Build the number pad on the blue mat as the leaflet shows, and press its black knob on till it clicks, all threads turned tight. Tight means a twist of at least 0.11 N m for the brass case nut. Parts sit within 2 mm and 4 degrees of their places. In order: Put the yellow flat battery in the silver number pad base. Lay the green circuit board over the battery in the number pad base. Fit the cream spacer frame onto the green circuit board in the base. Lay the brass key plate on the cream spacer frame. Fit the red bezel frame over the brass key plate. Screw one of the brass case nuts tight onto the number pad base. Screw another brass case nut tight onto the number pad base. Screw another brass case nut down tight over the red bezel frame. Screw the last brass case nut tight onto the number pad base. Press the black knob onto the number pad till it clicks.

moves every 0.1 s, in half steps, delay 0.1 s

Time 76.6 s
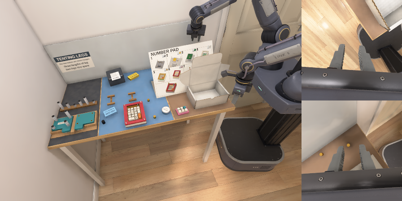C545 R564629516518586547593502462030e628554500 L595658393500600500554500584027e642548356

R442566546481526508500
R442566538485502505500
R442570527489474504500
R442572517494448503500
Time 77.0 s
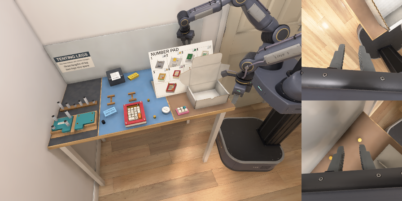C545 R552643525521592532584499446030e615567505 L595658393500600500554500584027e642548356

R441574509496434503500e476542515
R440574505498426502500e476542515
R440574505498424502500e479542516
R442574505500424502500
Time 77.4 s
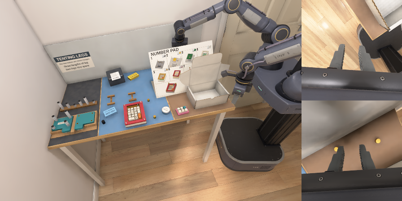C545 R540658528506594534599499484030e610576508 L595658393500600500554500584027e642548356

R445570502498430500500
R462564501498448500500
R478554500500470502500
R494532499500488502500
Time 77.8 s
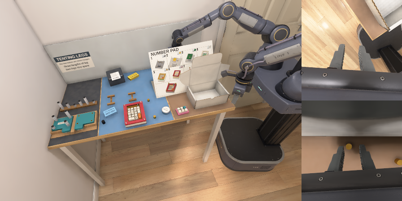C545 R529673529491594532595499530030e606585511 L595658393500600500554500584027e642548356

hold
hold
R502498500
R502502500
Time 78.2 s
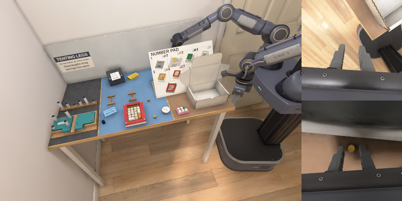C545 R528677529488594532594500535030e605587511 L595658393500600500554500584027e642548356

R500516500
R500530500
R500534500
R502524500
